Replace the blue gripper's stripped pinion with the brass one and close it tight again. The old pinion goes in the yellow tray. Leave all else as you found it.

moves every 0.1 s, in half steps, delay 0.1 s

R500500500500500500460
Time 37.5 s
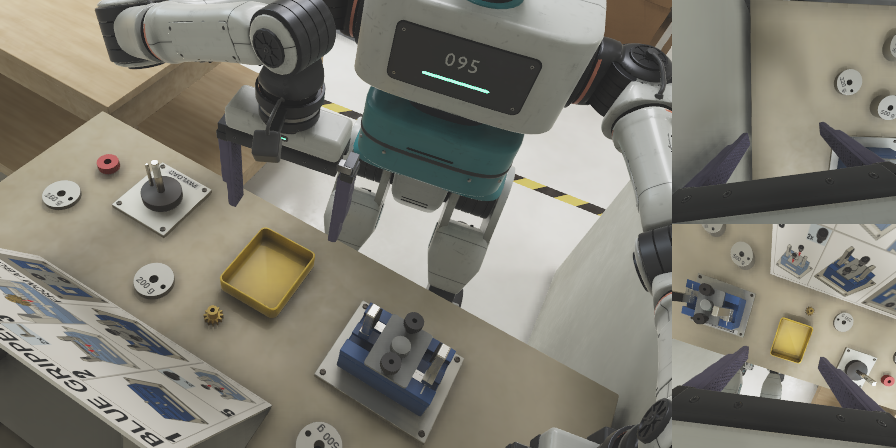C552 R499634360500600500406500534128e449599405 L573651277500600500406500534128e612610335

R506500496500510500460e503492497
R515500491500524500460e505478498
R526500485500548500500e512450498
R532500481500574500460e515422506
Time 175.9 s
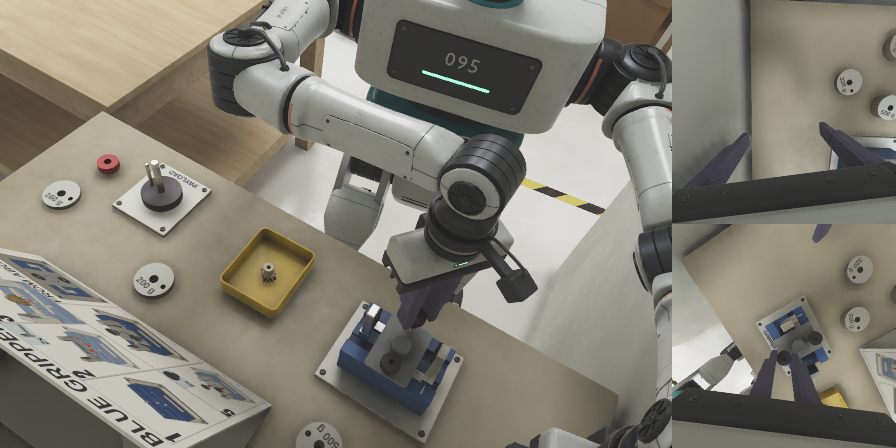C552 R544649334500600500407500463025e486594380 L573651277500600500406500534128e612610335

R500510500
R500508500
R500508500
R500508500
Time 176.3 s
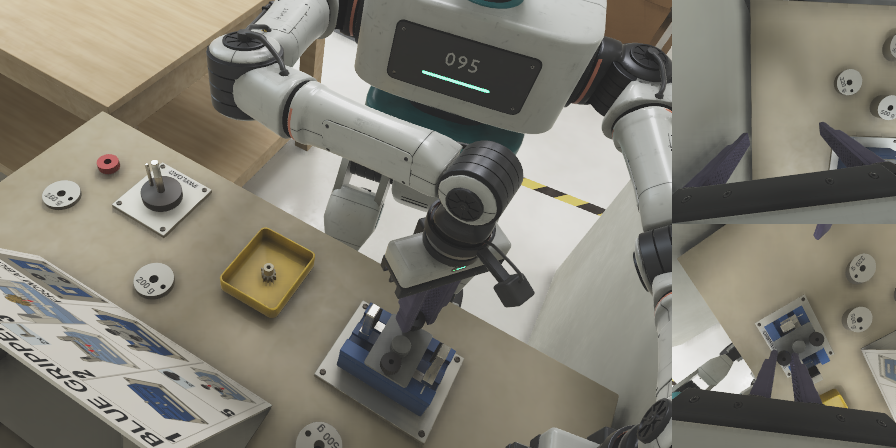C552 R544651334500600500407500463025e486595380 L573651277500600500406500534128e612610335

R500508500
R500506500
R500504500
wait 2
R500504500500514500500
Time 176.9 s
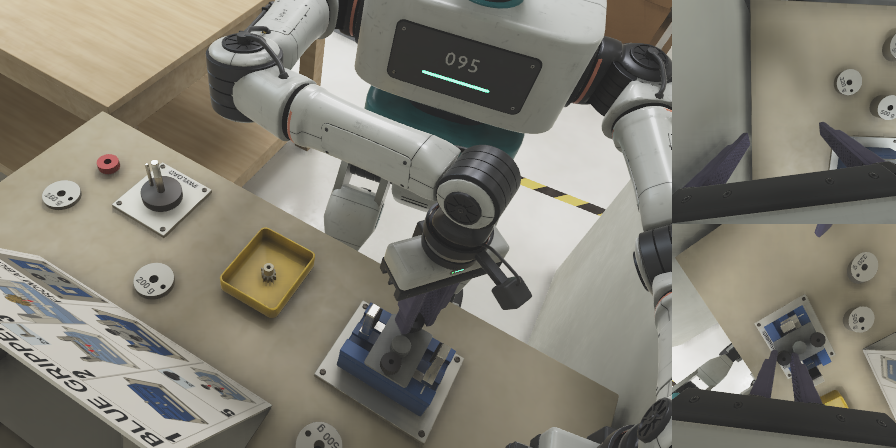C552 R544652334500600500407500463025e486595380 L573651277500600500406500534128e612610335

R500504500500532500500
R500504500500562500500
R500504500500590500500
R500504500500602500500
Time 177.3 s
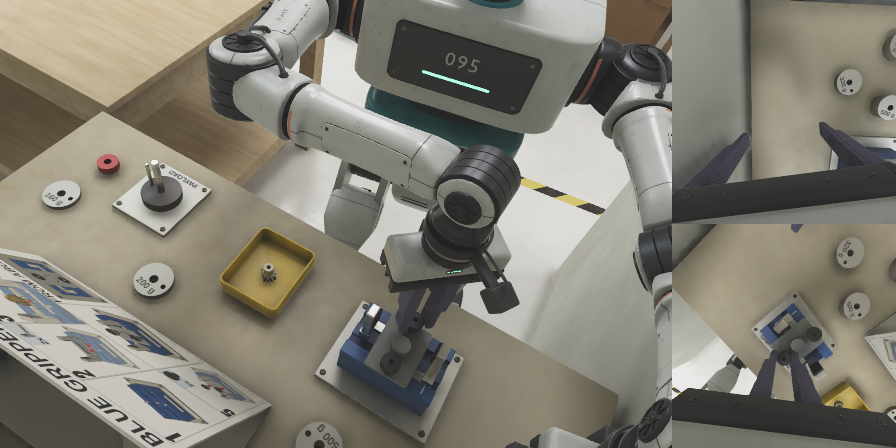C552 R544652334500600500400500497025e486595380 L573651277500600500406500534128e612610335

R500504500500604500500e498488504
R500504500500606500500
R500504500500606500500
R500504500500606500500
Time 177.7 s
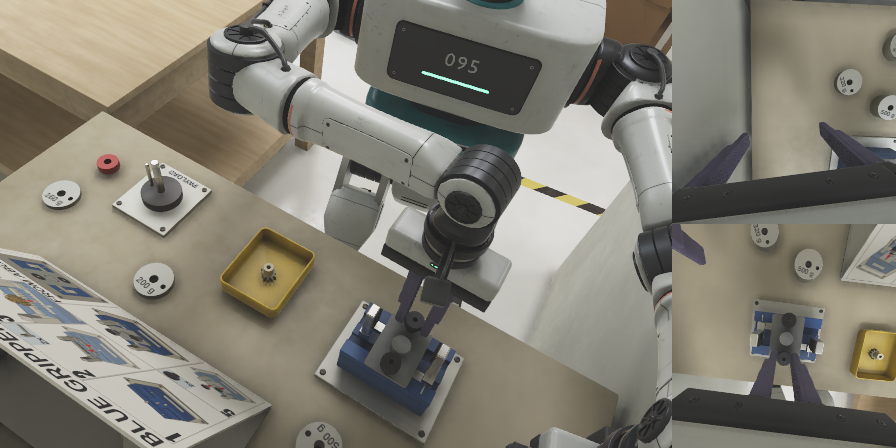C552 R544652334500600500428500569025e486592381 L573651277500600500406500534128e612611335

R500504500500604500500
R500504500500604500500
R500504500501606498500
R500504500501606498500
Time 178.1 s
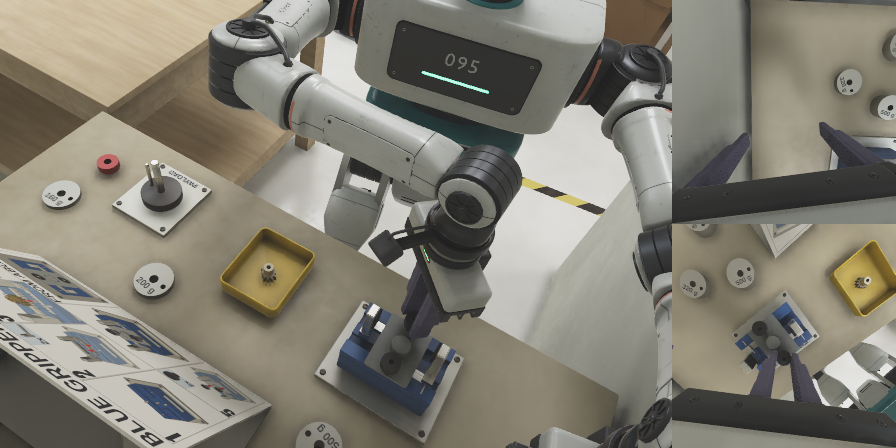C552 R544652334500600500508500600025e486591381 L573651277500600500406500534128e612611335

R500504500500604500500
R500504500500604500500
R500504500500606500500
R500504500500606500500
